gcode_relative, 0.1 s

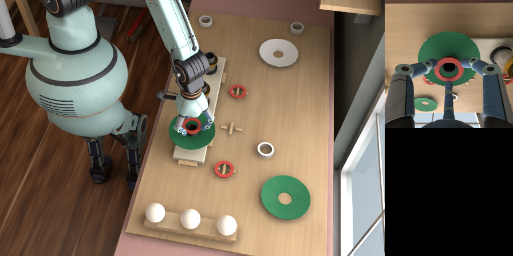R -240 -436 119, 0 0 -100, 88 -47 0, 53, tips 0 -34 146, 30 17 146, -30 17 146. Base. Camera -1001 -625 1187, 57 14 -81, 23 -97 -1

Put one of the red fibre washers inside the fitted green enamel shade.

G91 G1 X0.1 Y-0.8 Z-4.1 A0.0 B0.0 C0.0 S37.9
